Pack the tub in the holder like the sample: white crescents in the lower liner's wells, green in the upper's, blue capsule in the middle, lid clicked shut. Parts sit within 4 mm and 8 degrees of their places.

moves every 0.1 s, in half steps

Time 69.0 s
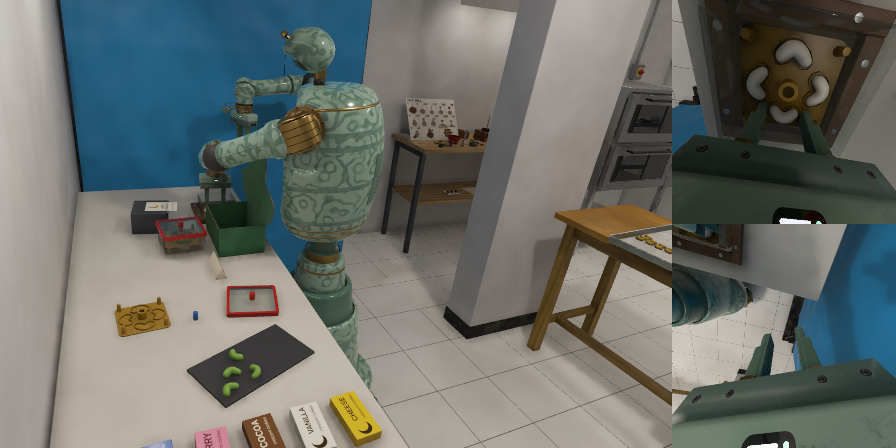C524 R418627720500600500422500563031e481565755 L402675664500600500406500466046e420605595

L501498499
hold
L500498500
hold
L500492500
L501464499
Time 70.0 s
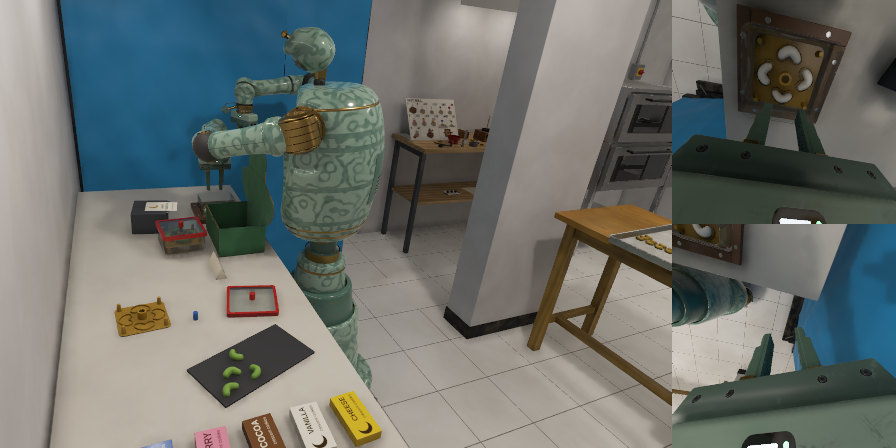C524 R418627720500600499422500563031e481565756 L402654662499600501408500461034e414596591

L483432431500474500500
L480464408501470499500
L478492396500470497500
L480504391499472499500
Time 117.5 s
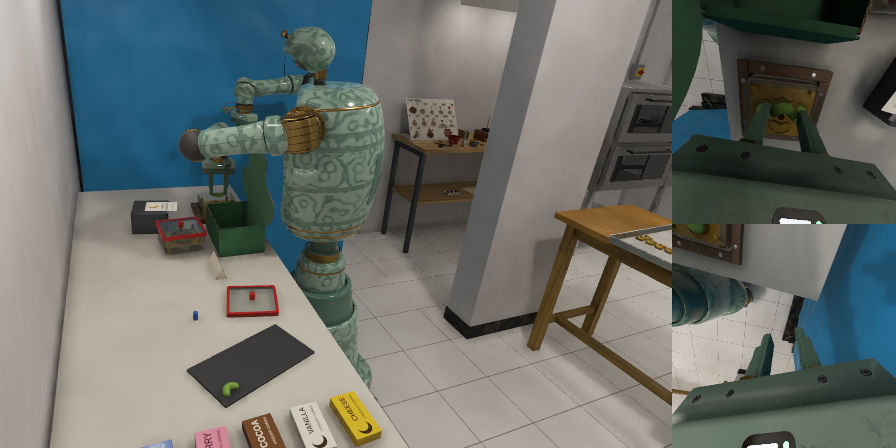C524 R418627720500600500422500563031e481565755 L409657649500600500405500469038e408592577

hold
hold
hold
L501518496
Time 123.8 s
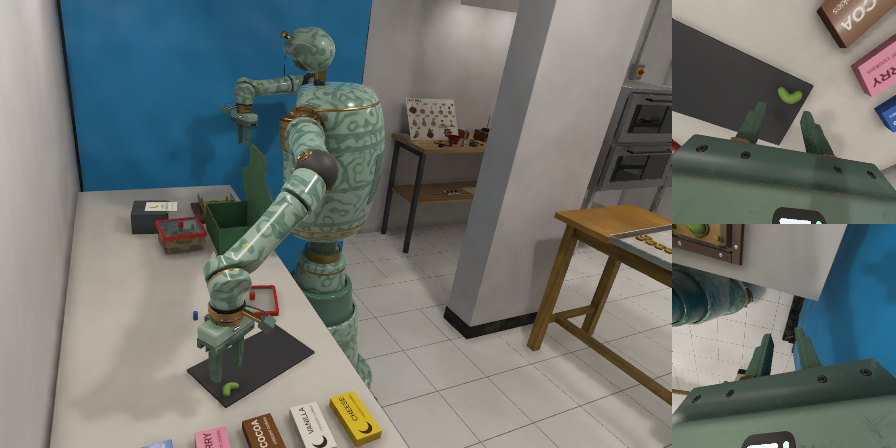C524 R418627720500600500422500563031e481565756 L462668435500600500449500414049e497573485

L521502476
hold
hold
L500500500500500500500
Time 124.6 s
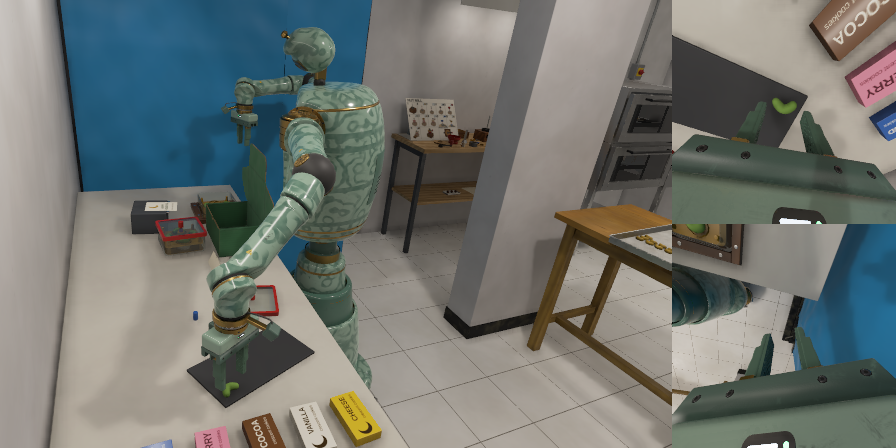C524 R418627720500600500422500563031e481565756 L463671433500600500449500414049e496576484

L499532499
L500524500500498500497
L501516501500498500496
L501510501500500500500
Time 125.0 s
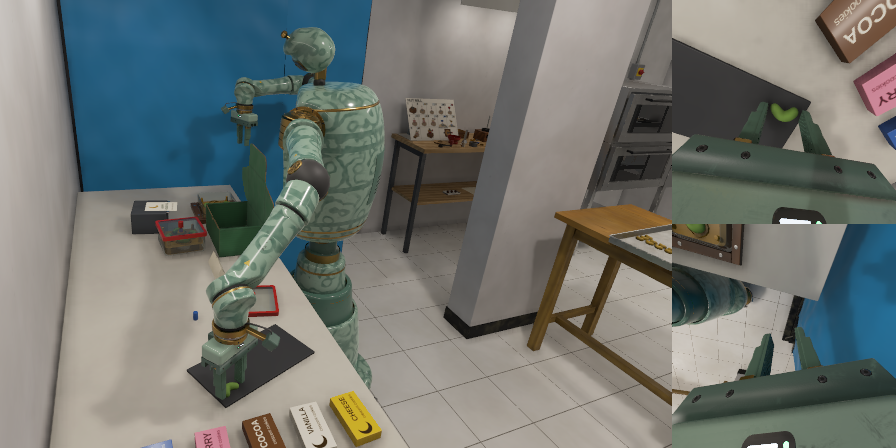C524 R418627720500600500422500563031e481565756 L463676433500600500450500413045e493579484

L500504500500502500497
hold
L501498499500500500497
hold
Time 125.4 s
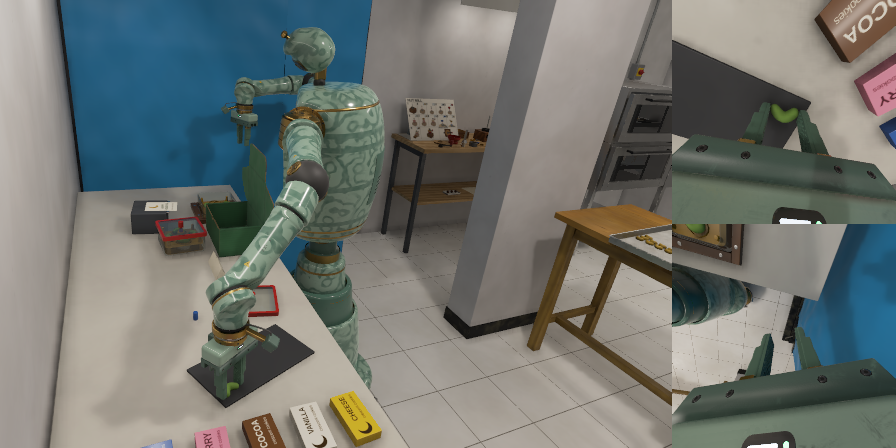C524 R418627720500600500422500563031e481565756 L463676433500600500450500414039e493580484

L500500500500500500497
hold
L500494500
L501466501
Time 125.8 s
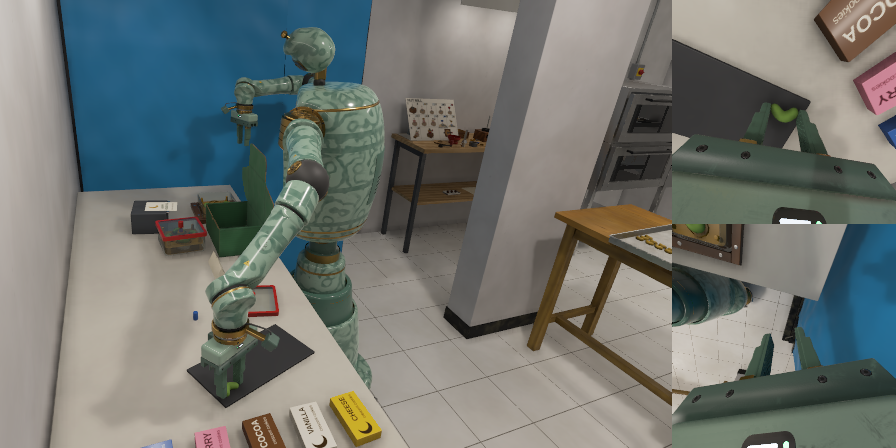C524 R418627720500600500422500563031e481565756 L463675433500600500450500414038e493579484

L499438507500502500500
L482428527500506500500
L463432553500512500500
L449456573500514500500
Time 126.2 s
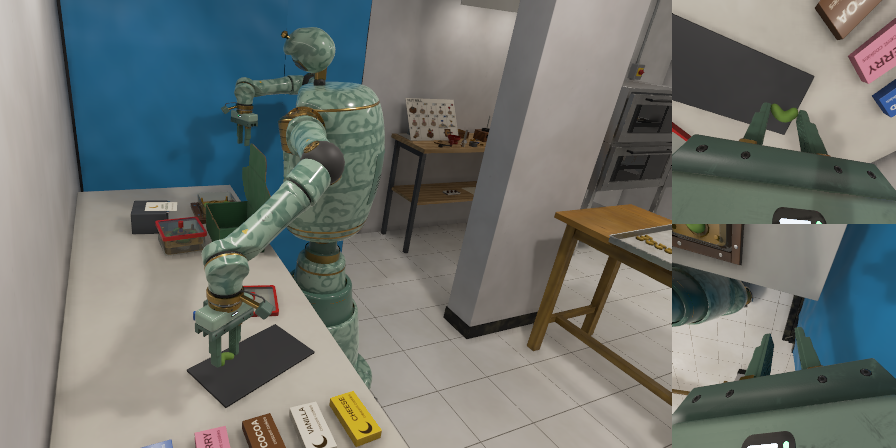C524 R418627720500600500422500563031e481565756 L458660440500600500444500417038e500569485

L444480587500514500500
L441492593500514500500e503480503
L441494596501514501500e497488500
L445494597501514501500e490488499
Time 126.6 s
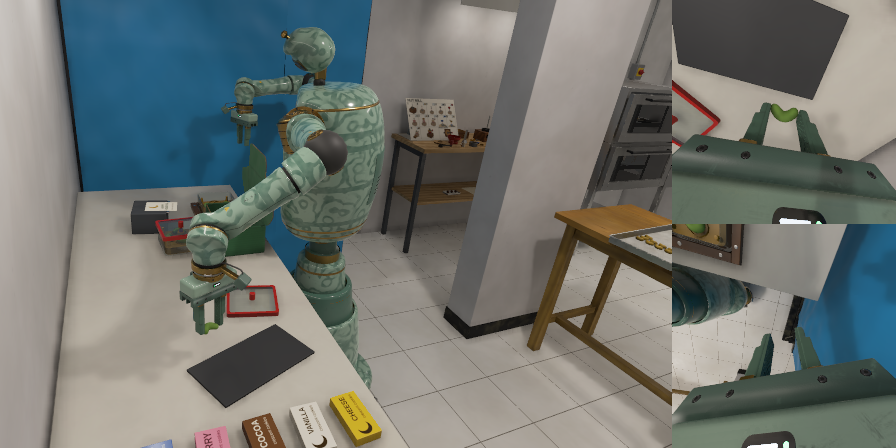C524 R418626720500600500422500563031e481565755 L446658461500600499436499423038e501563486

L448494597501514499500e483490498
L448494597501514499500e479494496
L448494597501514501500e474498495
L451494597501514501500e467506494
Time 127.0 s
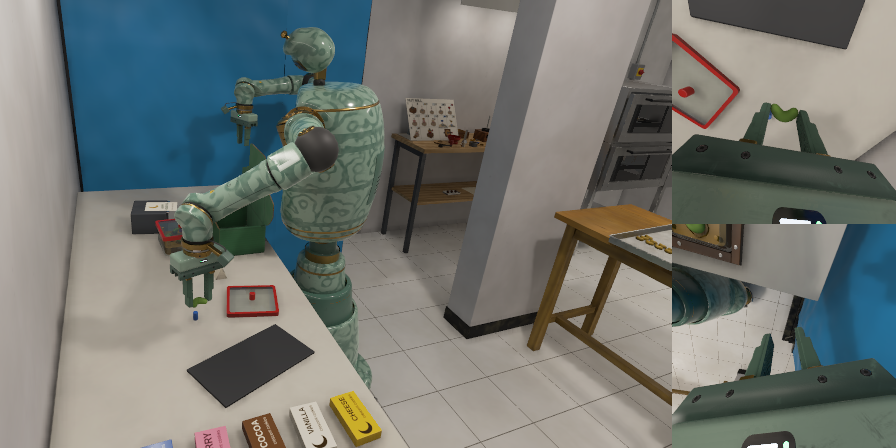C524 R418627720500600500422500563031e481565756 L435657482500600500428500430038e496562485

L451494597501514499500e457512492
L452494599501514499500e455514492
L455494601501514501500
L457494603501514501500
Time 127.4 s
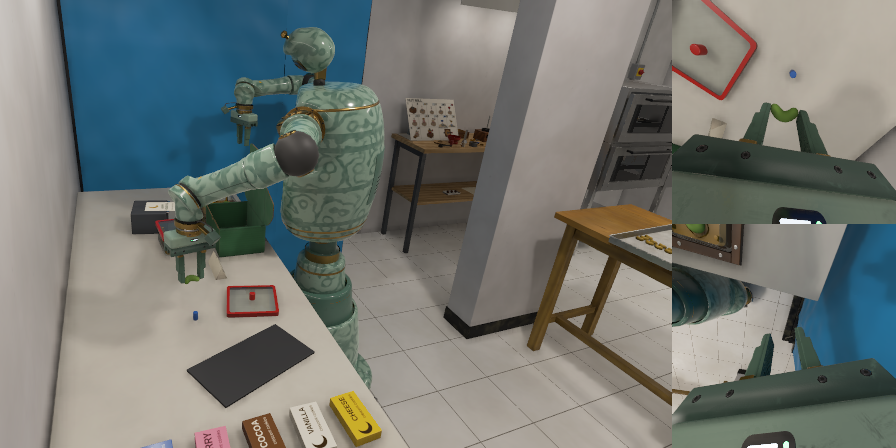C524 R418627720500600500422500563031e481565756 L426656501500600500422500437038e486565484

L458494601500514500500
L458494601500514500500
L458494601501514501500
L461494604503514500500
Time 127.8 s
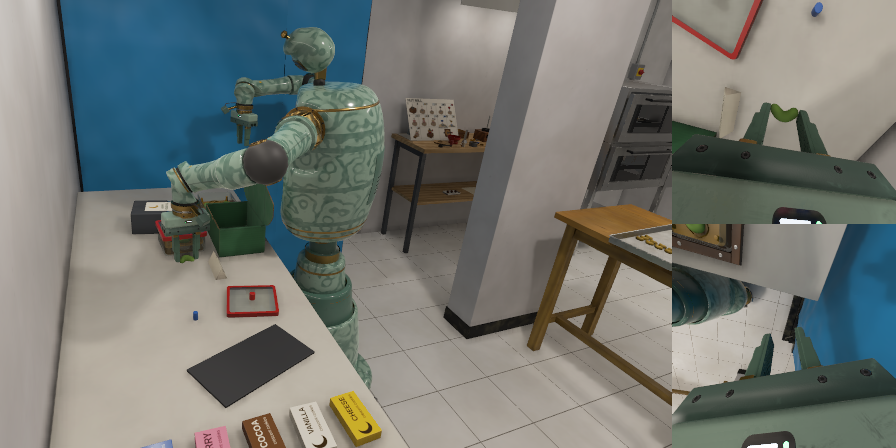C524 R418627720500600500422500563031e481565756 L416654526500600500415500447038e470571484

L465494605501514499500
L468492605500514500500
L470492607501514501500
L470494607501512501500e408528544
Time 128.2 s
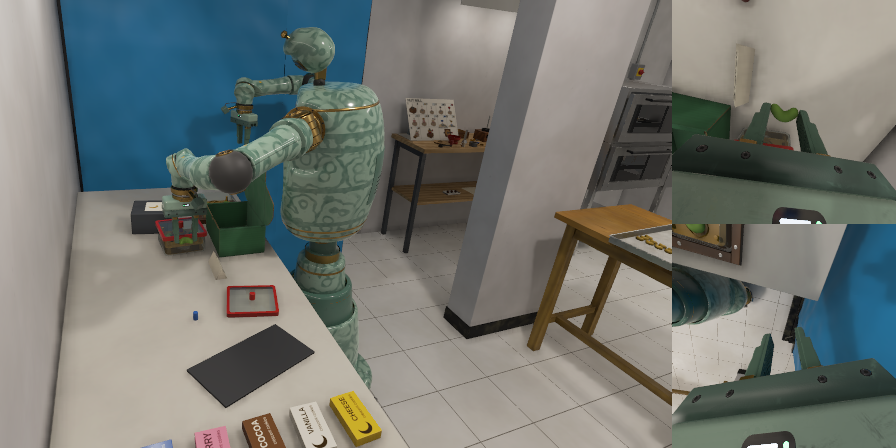C524 R418627720500600500422500563031e481565756 L410653546500600500410500456038e451580490

L468492605500512500500e404526557
L471492605500514500500e409524563
L478494609503514500500
L479492608
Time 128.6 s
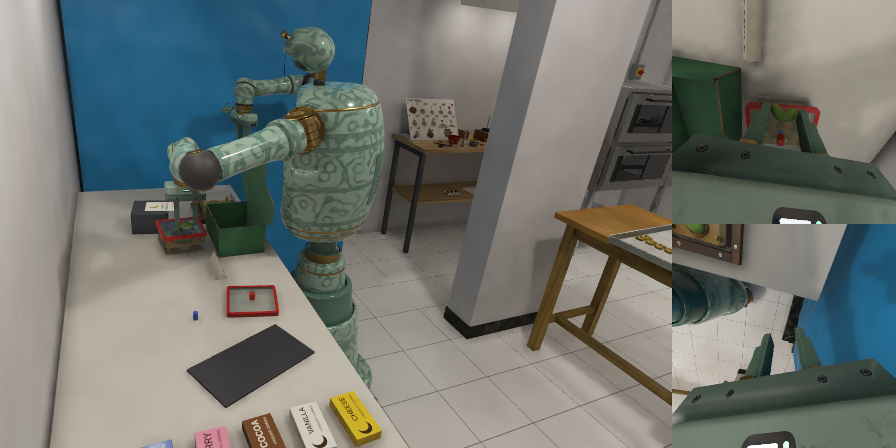C524 R418627720500600500422500563031e481565756 L404652570501600500406500465038e431585504

L481492609
L482492608500502500500
L484492609
L487492609501500501500
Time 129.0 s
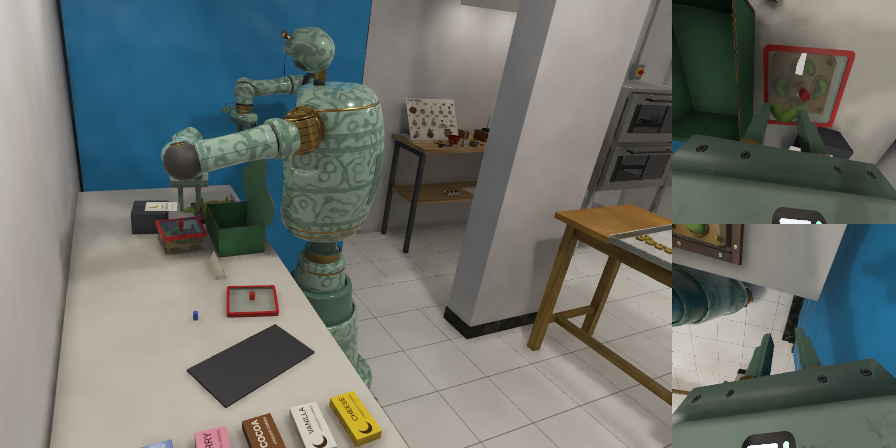C524 R418627720500600500422500563031e481565756 L399650596501600499406501466038e416587524

L491492608
L492490609
L496492610
L498492609503500500500
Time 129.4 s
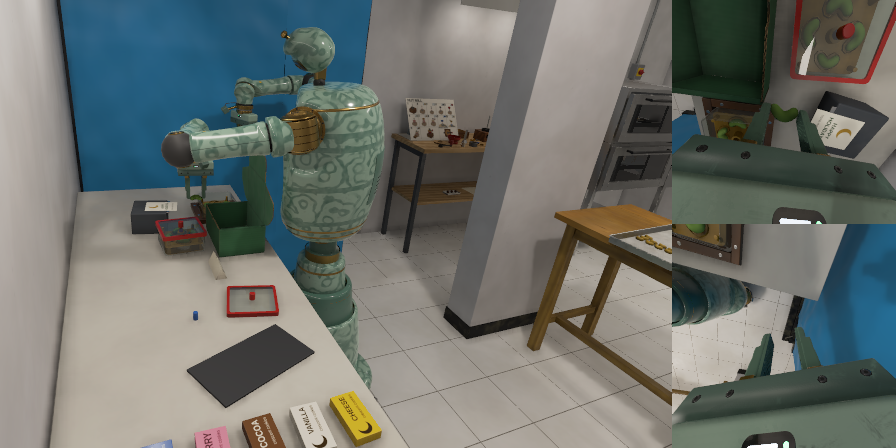C524 R418627720500600500422500563031e481565756 L398648617500600499406500466038e407587546

L498490609
L504490609
L508492607
L511492607
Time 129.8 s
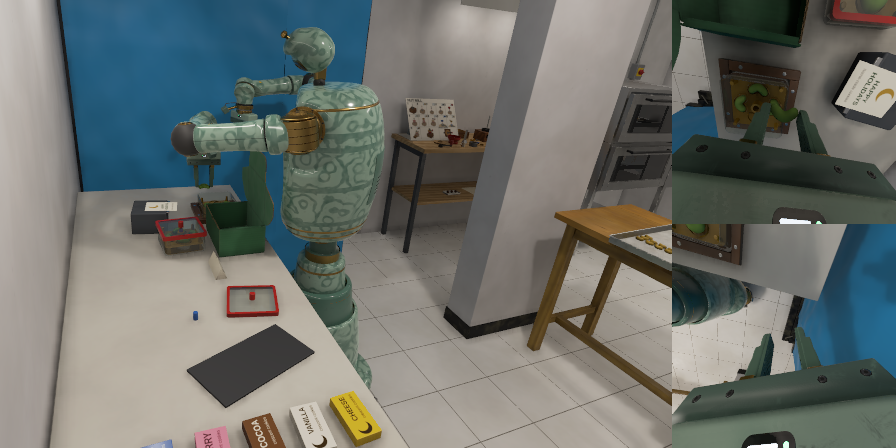C524 R418627720500600500422500563031e481565756 L399646644501600499406500466038e406586569

L513496604
L516516596
L517540580
L512552548
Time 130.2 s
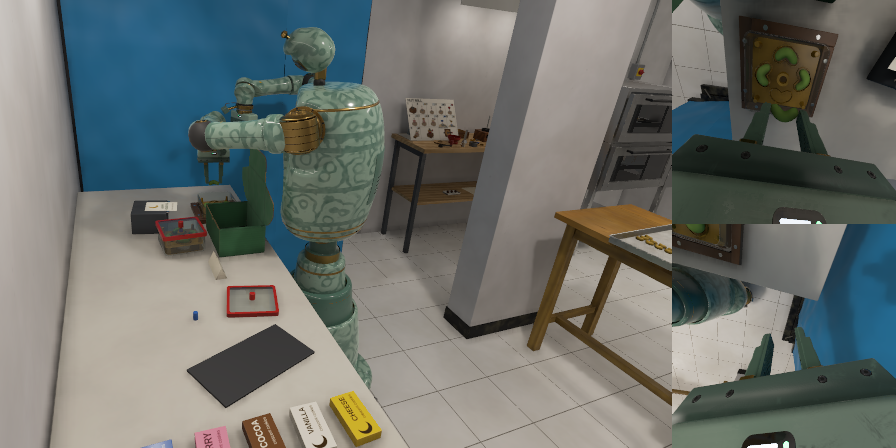C524 R418627720500600500422500563031e481565756 L402650662500600500406500466038e412588591

L505554518500500500500
L500534503
L499512499
hold
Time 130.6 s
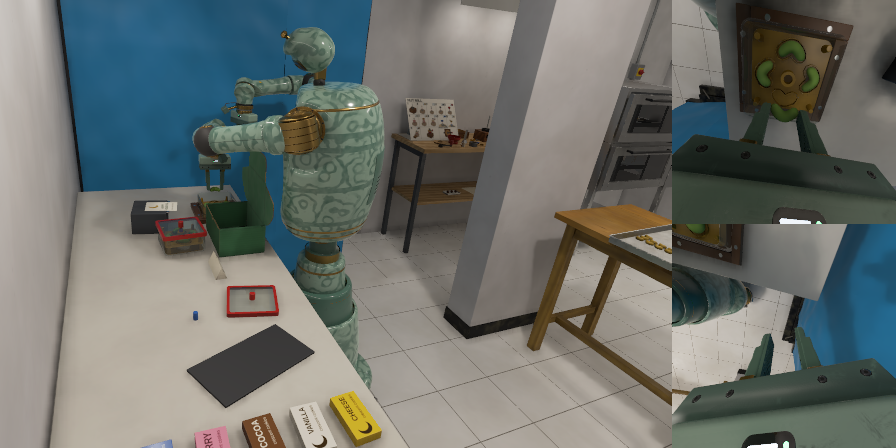C524 R418627720500600500422500563031e481565756 L402658665500600499406500466038e414592594

hold
L500516497500498500500
L500534497500494500500
L500540497
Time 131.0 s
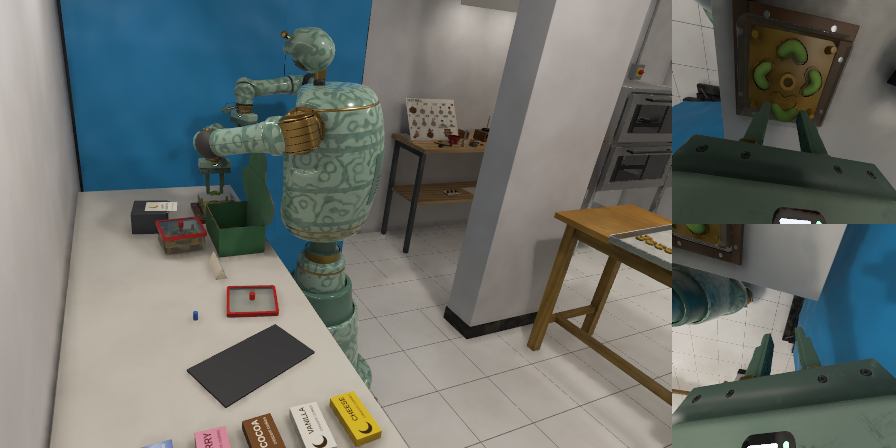C524 R418627720500600500422500563031e481565756 L402662664501600499407500464038e415594594

L501538499
L501530499
L501524499
L501514499
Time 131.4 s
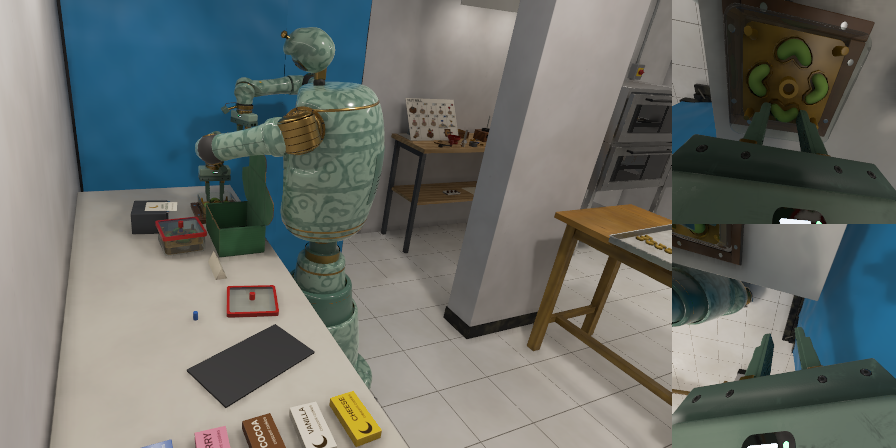C524 R418627720500600500422500563031e481565756 L402669664501600499407500464038e417598595

L501508499
hold
L500500500500500500508
hold
